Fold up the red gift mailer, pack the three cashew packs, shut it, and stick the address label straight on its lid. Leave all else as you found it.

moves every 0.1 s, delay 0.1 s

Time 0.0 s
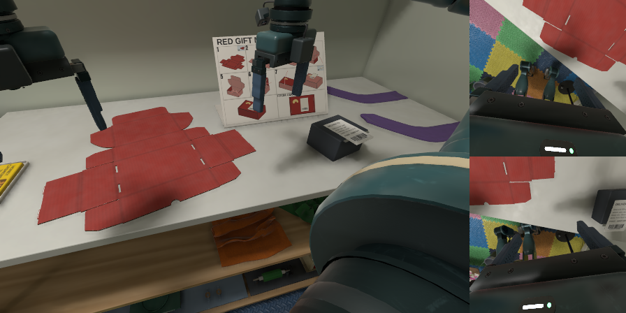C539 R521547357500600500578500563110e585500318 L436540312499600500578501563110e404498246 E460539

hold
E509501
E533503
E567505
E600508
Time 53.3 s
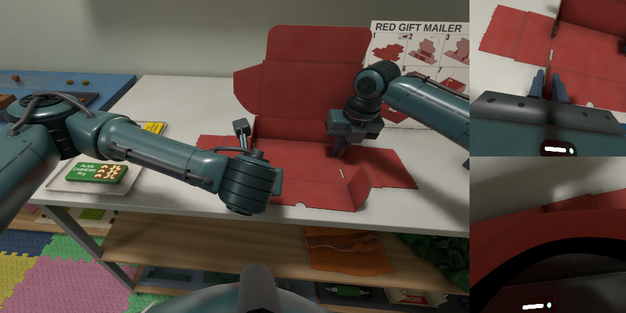C543 R568596359502599512599500486002e606549289 L507587332510570570599500486013e431544319 E505543

hold
hold
hold
L500501504495499501500
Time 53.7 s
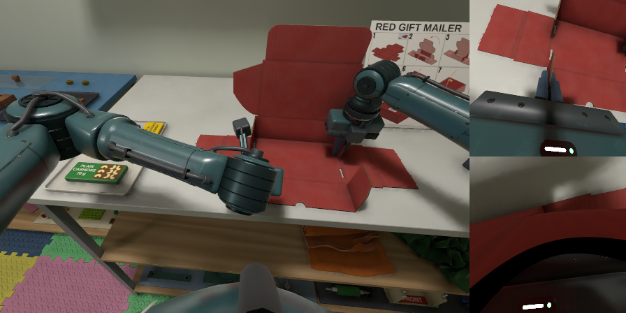C543 R568596359502599512599500486002e606549289 L507587332510570570599500486002e431544319 E505543

L500499507487499502500
L500498509482500502500e496493499
L501498510481500502500e496491500
L501498510480500503500e501495500
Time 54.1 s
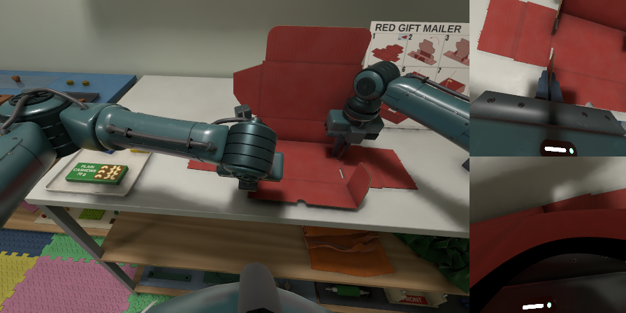C543 R568597359502599512599500485002e606550289 L507586334508582556599499486002e430544319 E505543

L501498510480500503500e503498501
Re498507501 L501499510480500503500
L502499510480500503500
L502500511480500503500
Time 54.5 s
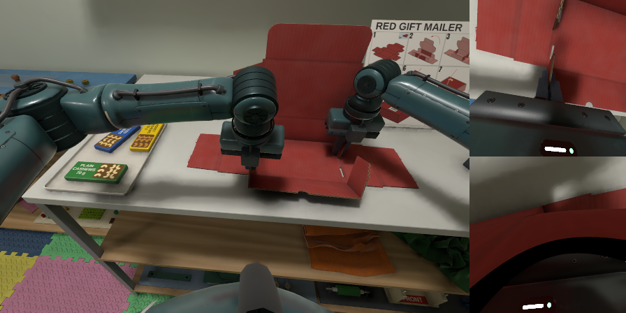C543 R568596359502599512599500485002e606549289 L507584337504595530599500486002e430541319 E505543

L502501511481500502500
L502501511481499502500
L502502511481500502500
L502502509485500502500
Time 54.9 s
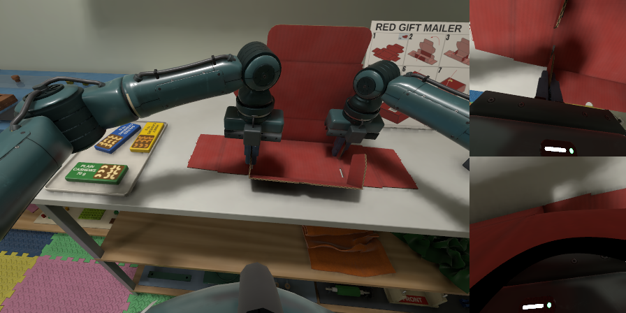C543 R568596359502599512599500485002e606549289 L508584340501600505599500486002e436542320 E505543

L502502506493500501500
L501498504501500500540
L501491503507500499540
L501480502511499498540
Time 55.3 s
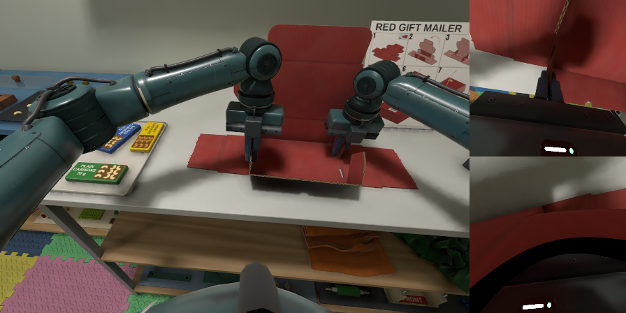C543 R568596359502599512599500485002e606549289 L508583342499600494599500486008e440542320 E505543

L500471501513499498540
L501472500511504499540
L501486501505512500540
L500498501501518501540
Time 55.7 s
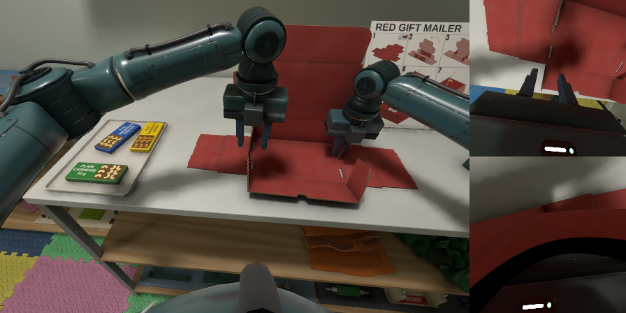C543 R568597359502599512599500485002e606549289 L508572341502599511598500482044e437536320 E505543

L500502501499520501540
L501502500499520501539
L501502501499520501500e499496500
L500502501500520502500
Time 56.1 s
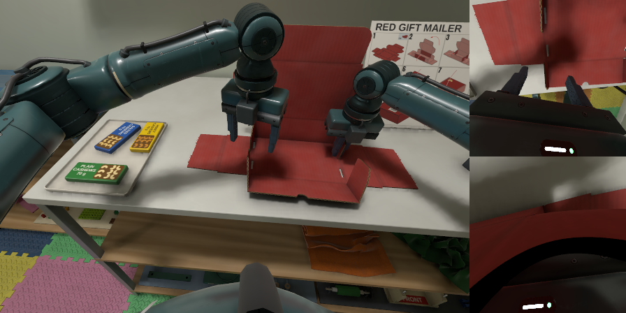C543 R568597359502599512599500485002e606549289 L508571341503599510589502454080e436536320 E505543

L500501501500519501500
L500501500499519501500
L500502501499519501500
L500502501500519502500
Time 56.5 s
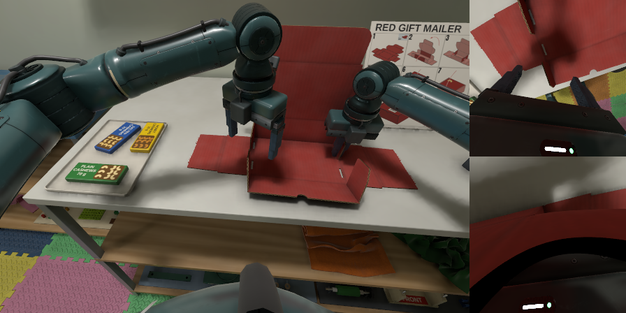C543 R568597359502599512599500485002e606549289 L507571340504600509572503431096e435535320 E505543

L501502500500519502500
L501503500500520501500
L500504500499520501500
L500504501499519502500
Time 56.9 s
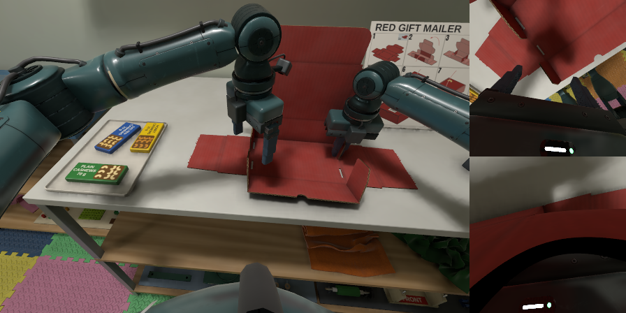C543 R568597359502599512599500485002e606549289 L507571339504600508549505413096e434535320 E505543

L501505501500519502500
L501507500500519502500
L500508500500519502500
L500510500500519502500
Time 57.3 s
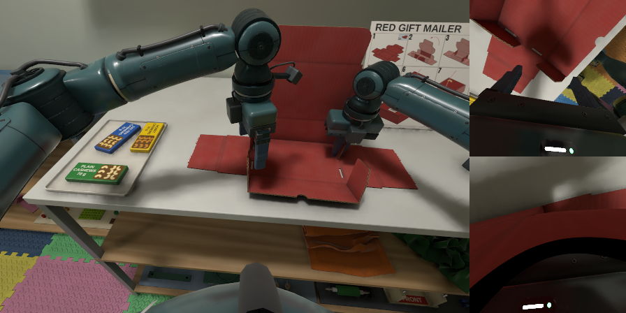C543 R568597359502599512599500485002e606549289 L507573338504600508525506403096e434536320 E505543

L500513500501519502500
L500516500501519503500e498503500
L500517500501519503500e499502500
L501513500501515502500
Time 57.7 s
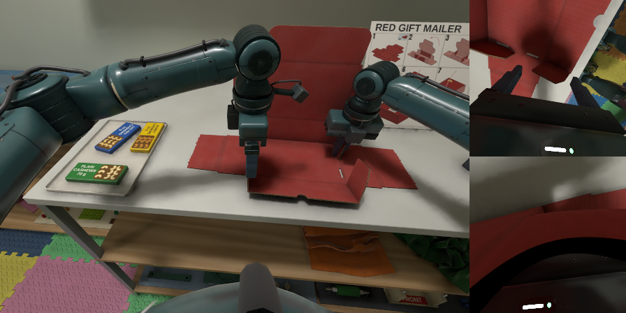C543 R568597359502599512599500485002e606549289 L507578337502600508493509401096e434538319 E505543

L501508501
L501503502500502501500
hold
hold
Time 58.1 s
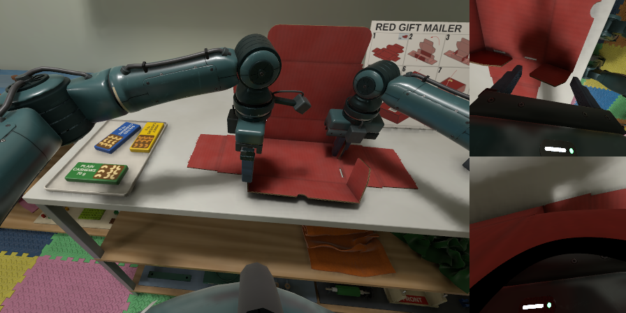C543 R568596359502599512599500485002e606549289 L507580337501600510482510402096e434538319 E505543

hold
L501505506499498500500
L502507511499496500500
L503503516
L503496519499499500488
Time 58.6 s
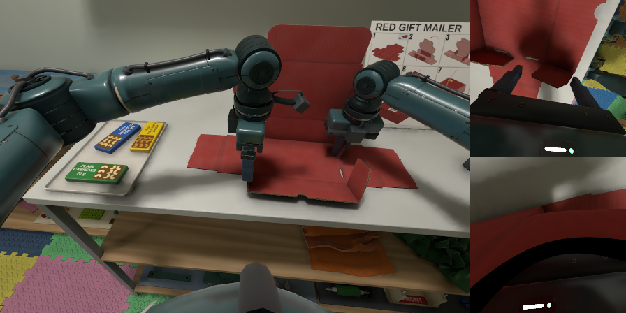C543 R568596359502599512599500485002e606549289 L507581338501600509485509402097e434538320 E505543

L503495525499500500500
L503497529499500500476
L503501529500499500500
L502504527501499500485
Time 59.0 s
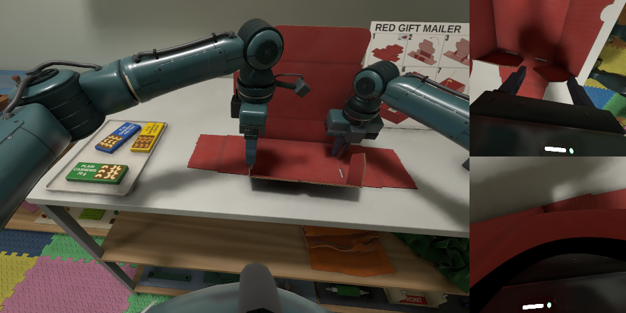C543 R568597359502599512599500485002e606549290 L508576345501600505485505401077e439536320 E505543

L502506524501499500500
L503507522500500500500
L503509521
L502512519
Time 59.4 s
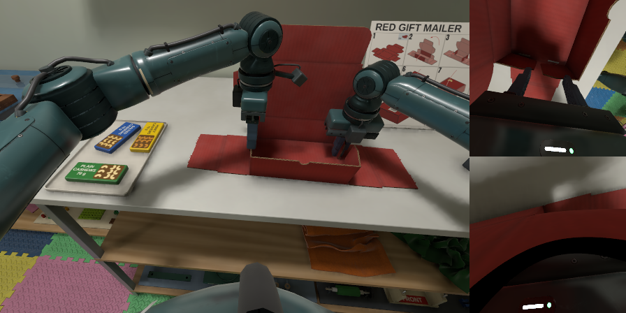C543 R568596359502599512599500485002e606549289 L509576354501600503486504401063e443535320 E505543

L501516514
L501518510500500501500
L500518508
L500518508
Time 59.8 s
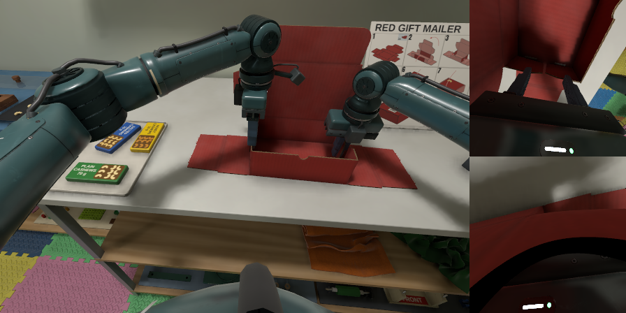C543 R568597360502599512599500485002e606549290 L510578358501600502485502401064e447536320 E505543

hold
L500517508503499500500
R501522500
R501513500
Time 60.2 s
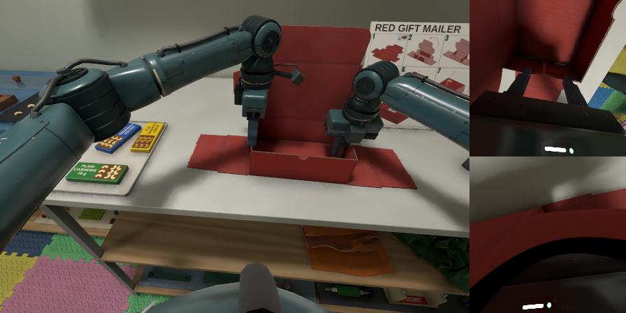C543 R568597360502599512599500485002e606549290 L510578358501600500485501401064e448536320 E505543

R501505500498498499524
R501503500
hold
hold
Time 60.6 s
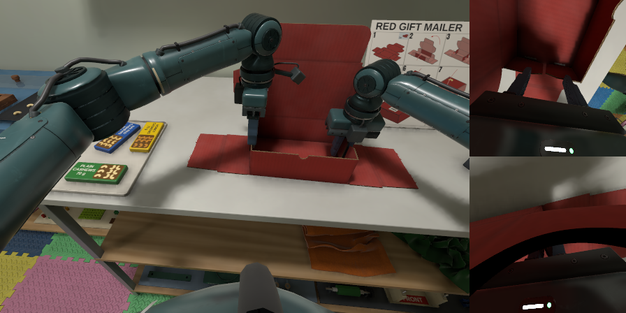C543 R569596359503599511599499486019e606548289 L510577358500600501485501401064e447536319 E505543

hold
R499503502
R500502501500500500500
R501498498506500499500
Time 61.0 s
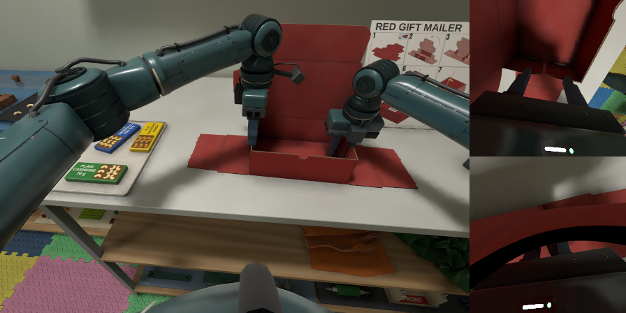C543 R568596359503599511599499487026e606548289 L510578358500600501485501401064e447536319 E505543

R502493494513501499500
R502489491516501499500
R502489492515501500500
R502495495509500500500
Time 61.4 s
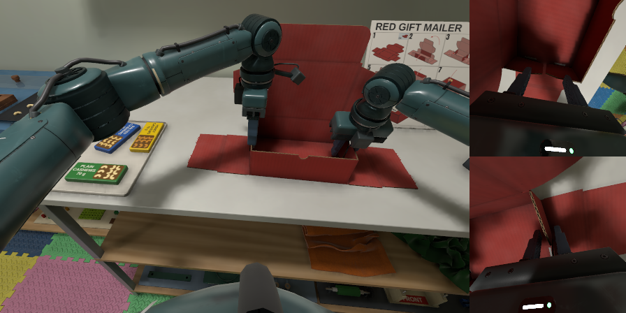C543 R569592355504596529599500486026e612548283 L510578358500600501485501401064e447536319 E505543

R501500499
hold
hold
hold
hold
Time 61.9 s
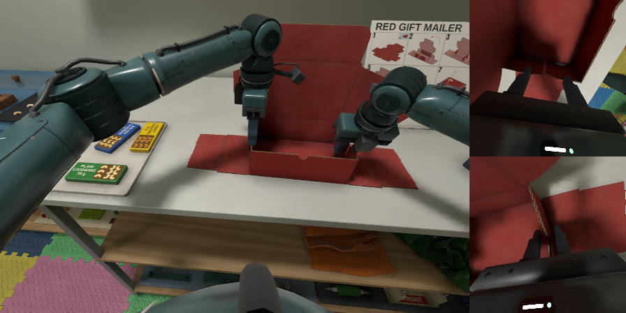C543 R569591354505594534599500486026e615548279 L510578358500600501485501401064e447536319 E505543

R500503503
R501504504
R501504503
hold
hold
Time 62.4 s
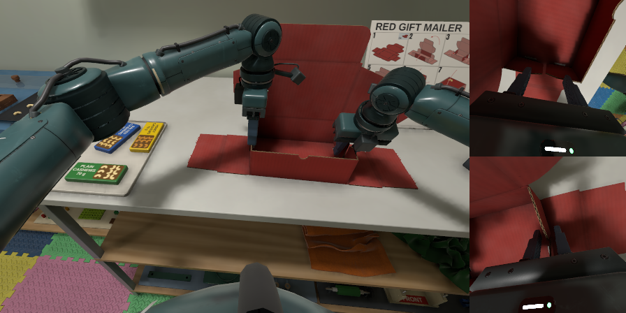C543 R569591354504594534599500486026e615548279 L510578358500600501485501401064e447536319 E505543

R501503503500500500493
R501503505
R501503504499500500493
R500503503499500500493
R500502502500500500494
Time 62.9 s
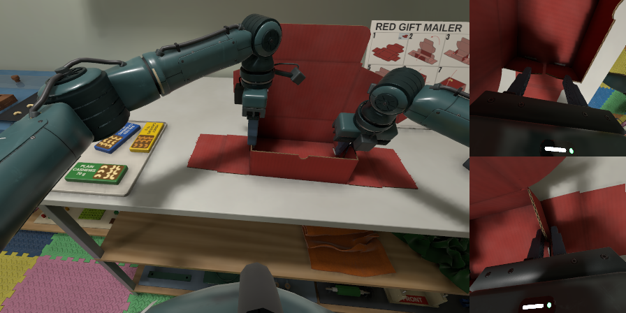C543 R569592355505594534599500486015e615549280 L510578358500600501485501401064e447536319 E505543

R500502502500500500496
R500502502500500500497
hold
R499502502500500500497
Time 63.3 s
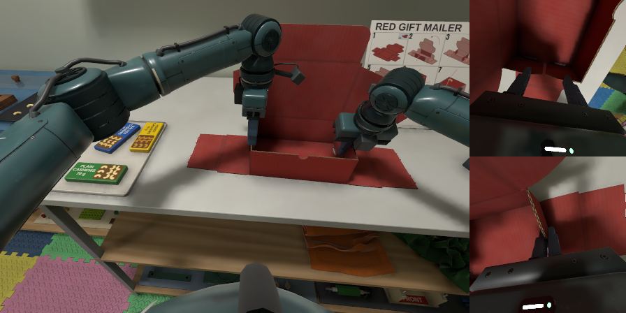C543 R570592355505594534599500486004e615549280 L510578358500600501485501401064e447536319 E505543

hold
hold
R501503502499501500504
R500508501
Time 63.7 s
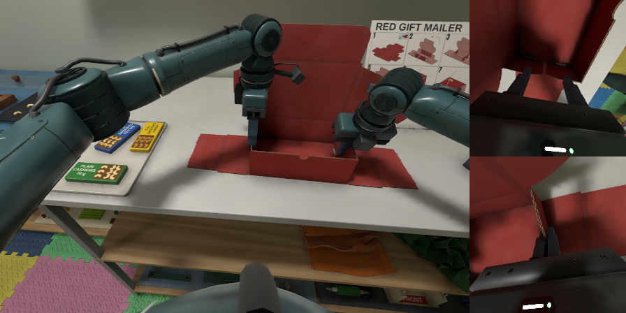C543 R569592355504594534599500487003e615549280 L510578358501600501485501401064e447536319 E505543

R498514501
R498519501499501499500
R498523500499501497500
R499526500498500497500
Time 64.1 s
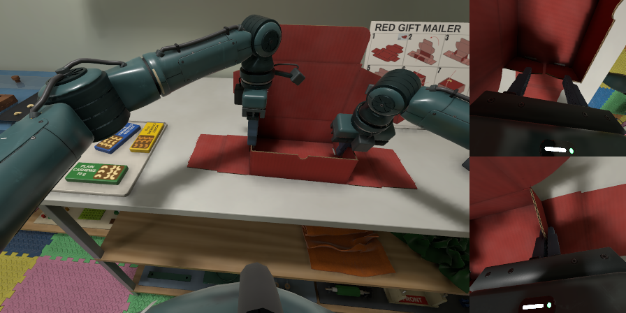C543 R569592356505594535599500486003e614549281 L510578358501600501485501401063e447536320 E505543

R499528500
R500528500
R500525500
R500525500
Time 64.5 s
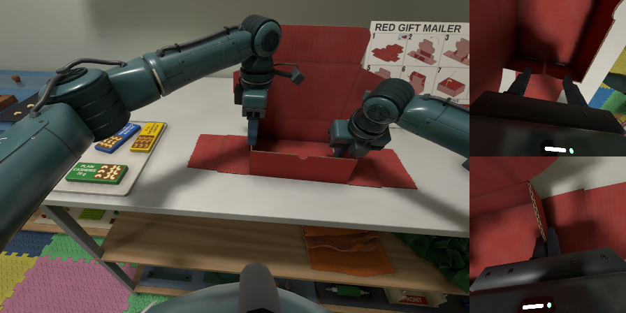C543 R568595356506593536599499486003e614551280 L510578358501600501485501401063e447536320 E505543

hold
hold
R500524500497500498490 L498497506503497500473
L495480507503494499500e490486499
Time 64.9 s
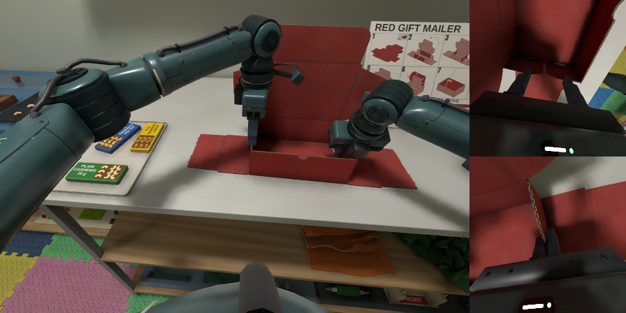C543 R568596356506593536599499486003e614551280 L510578359501600501485501401063e447536320 E505543

R500525500e497502503 L490475507504489497500
Re496502504 L486485505503485496500
L484497505502483495500
L484502505501482495500
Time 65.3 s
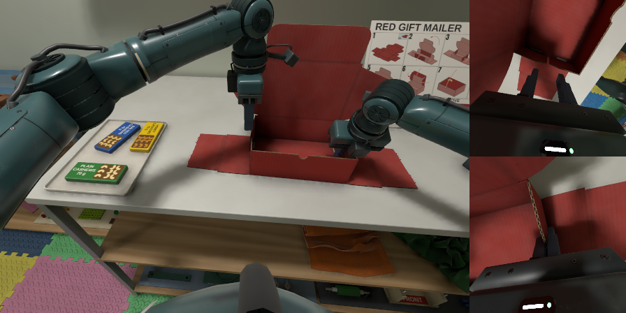C543 R568596356506593536599499486003e615550280 L506570360504600505500505400036e442532320 E505543

L484504505501482495500
L484505505501483495500
L484506505501483495500
L484506505501482495500
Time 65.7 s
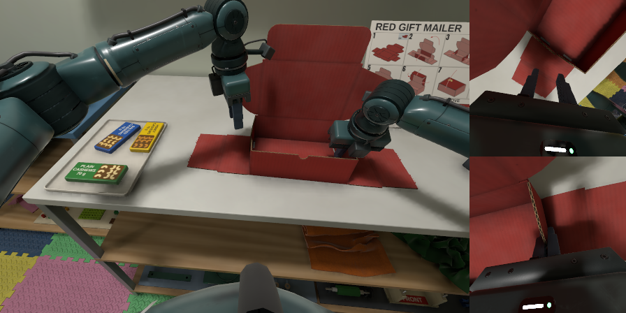C543 R568596356506593536599499486003e615550280 L499570361510599509526506404036e431534319 E505543

L484505505501482496500
L484506505500483496500
L485506505500483495500
L485507506501483495500
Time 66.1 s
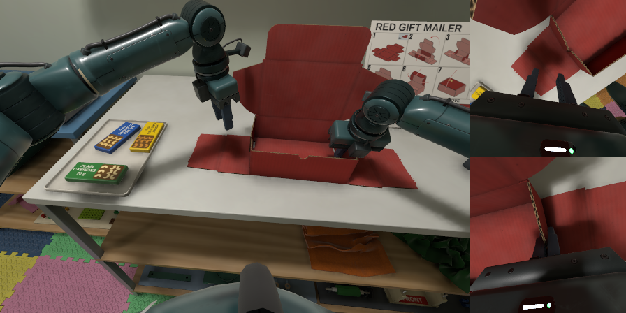C543 R568596356506593536599499486003e615550280 L492571362514598514551505414036e422537317 E505543

L486507506501482495500
L486508506501482495500
L487508506501483496500e483503493
L487510506500483496500
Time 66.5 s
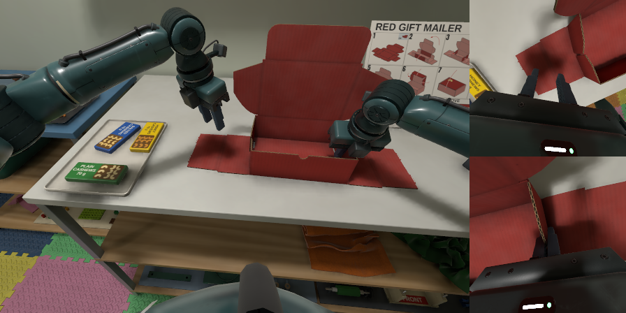C543 R568596356506593536599499486003e615550280 L485573363518596521572502430036e414540315 E505543

L488510507501482495500
L489510507501482495500
L489510507501483495500
L489510507501483496500
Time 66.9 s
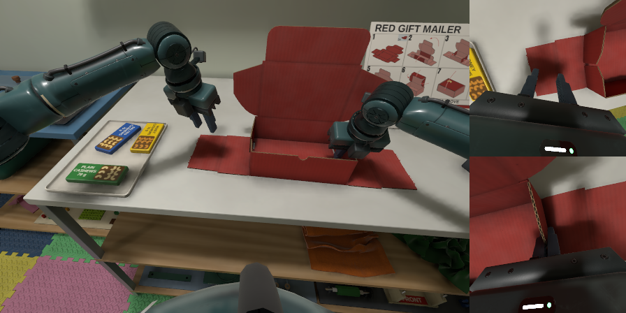C543 R568597356506593536599499486003e615550280 L480577365518595527587497452036e408543312 E505543

L488512507501482496500
L489515506501483495500
L490523506500485496500
L492530505500489497500
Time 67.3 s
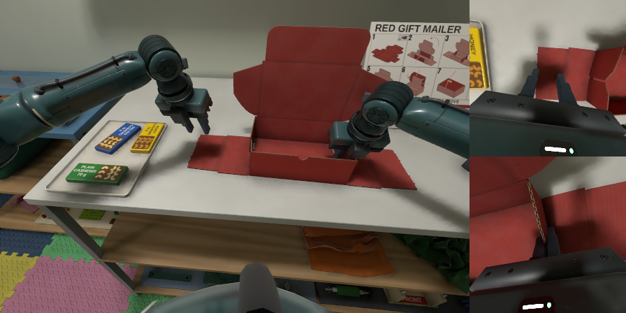C543 R568597356506593536599499486003e615550280 L475581367518593534596491475036e404546310 E505543

L496523504500494498500
hold
hold
L500502502500500501500
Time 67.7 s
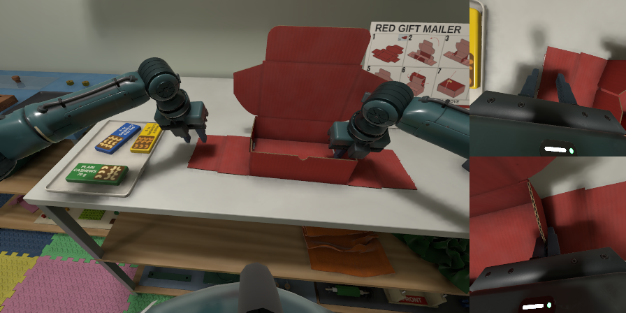C543 R568597356506593536599499486003e615550280 L473589368517592536598487486036e402550308 E505543

hold
L501502502
L501503502
L500510503
L499516504e500503500
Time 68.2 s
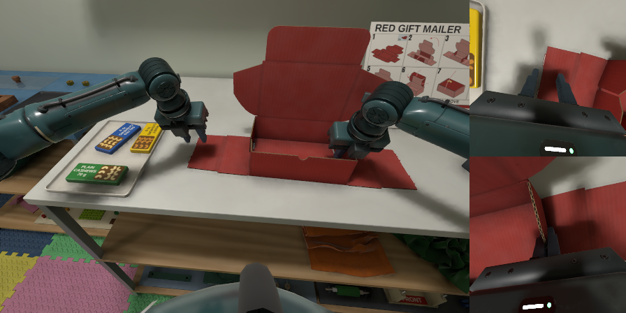C543 R568597356506593536599499486003e615550280 L473589368517592536598488486036e402550308 E505543

L500517503e500503500
L501513502e500502500
L502511502e501503500
L503508502
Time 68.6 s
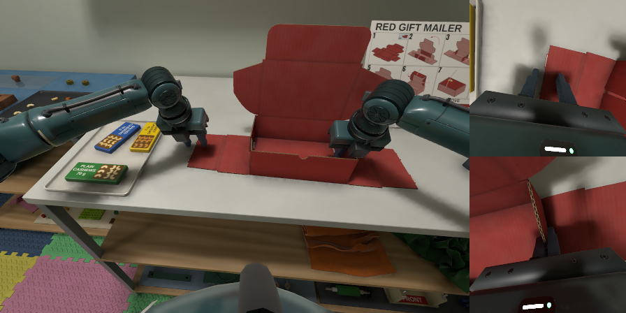C543 R568596356506593536599499486003e615550280 L472594368517592536598488486036e402551308 E505543

L509507501
L516507500
L516507500
hold
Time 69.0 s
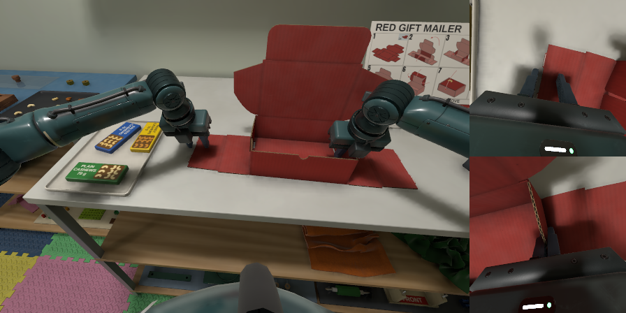C543 R569596356506593536599499486003e615550280 L474594368515592537598489486037e404551309 E505543

L507503501
L507499501
L508494501
L509489501
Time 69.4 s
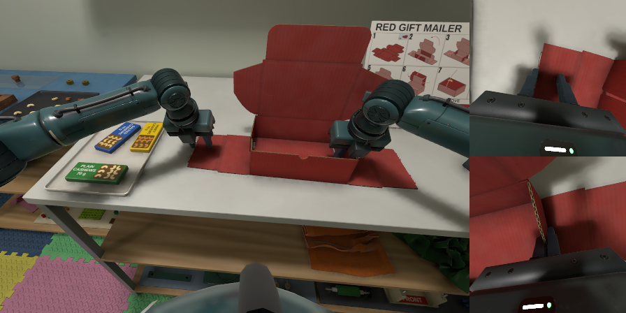C543 R568596356506593536599499486003e615550280 L476594368515592536599490486037e405551309 E505543

L510487500
L512487500
L513489500
L515490500
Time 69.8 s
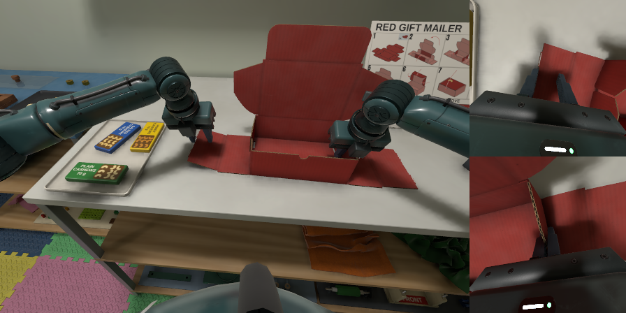C543 R568596356506593536599499486003e615550280 L477588368515592536599490487038e406549310 E505543

L516491500
L514493500
L504497501499501496500
L491502503499501495500
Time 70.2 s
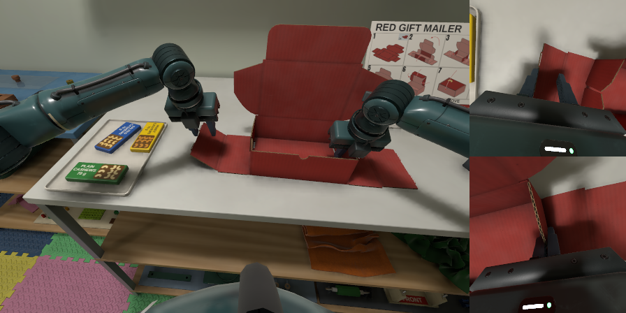C543 R569596356506593536599499486003e615550280 L479583368514592536599490487038e408547312 E505543

L482512505499501495500
L479522505499500495500
L486528504499500495500e484511488
L496527502499500495500
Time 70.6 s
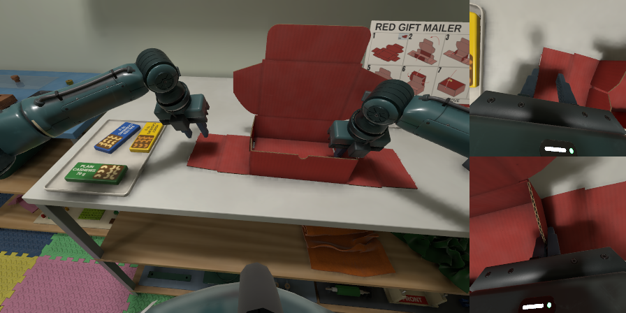C543 R568596356506593536599499486003e615550280 L473586368521591535598483486036e401550308 E505543

L510519501499500496500
L518508500499500497500
L518496500499500497500
L513489500499500495485
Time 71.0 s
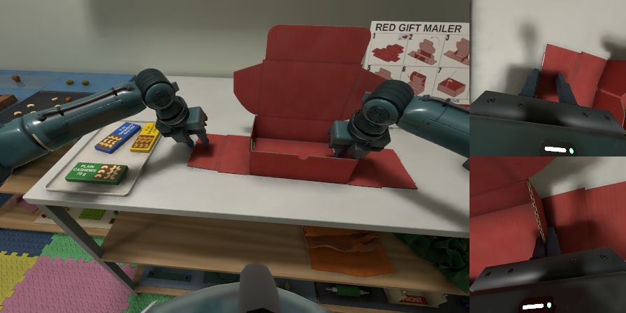C543 R568596356506593536599499486003e615550280 L475593368526590535596478486036e401553307 E505543

L515482500499501490500
L519480499498501486479
L525483498497502484500
L518490499497501485500
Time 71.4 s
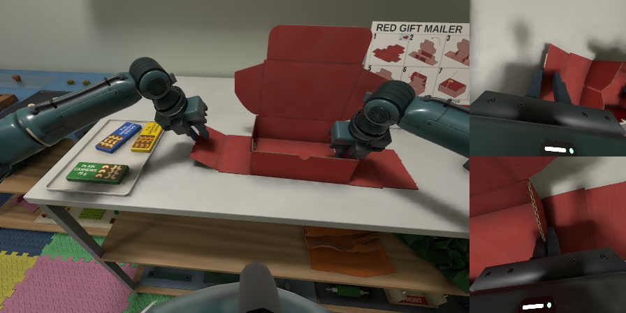C543 R569596356506593536599499486003e615550280 L477587368532588534595470487022e400552306 E505543

L509499501498500487500
L505506502499500491500
L503508502
L503506502499500498484
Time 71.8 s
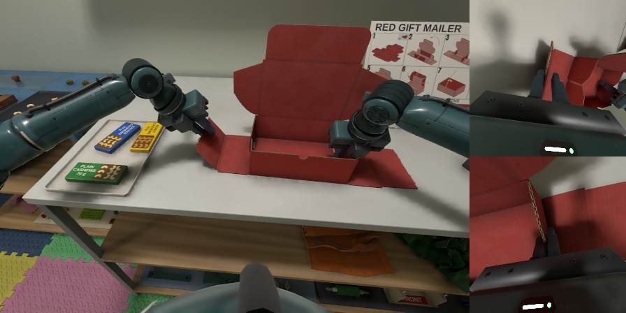C543 R568596356506593536599499486003e615550280 L482583367550581531586451487016e398555304 E505543

L502503502
hold
hold
hold
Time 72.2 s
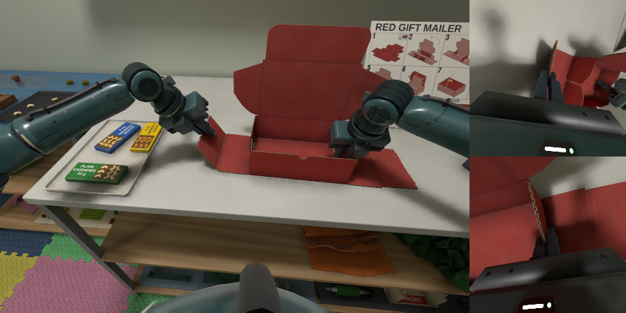C543 R568596356506593536599499486003e615550280 L483584367552580531585449488004e398556304 E505543

hold
hold
hold
L504486501501500510500
L512470500502500517500e523469522
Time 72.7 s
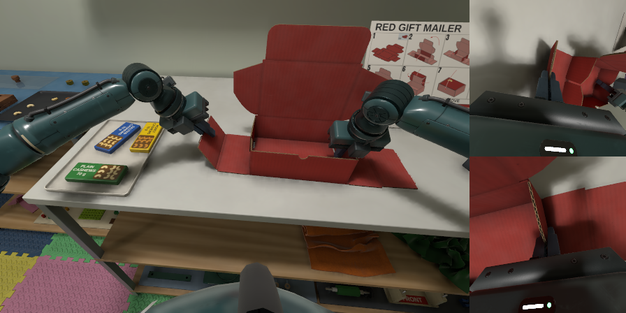C543 R568596356506593536599499486003e615550280 L483584367553579531585448487002e398556304 E505543

L521463499502500520500
L527466498502501519500
L533470497502501518500
L537476497502500518500
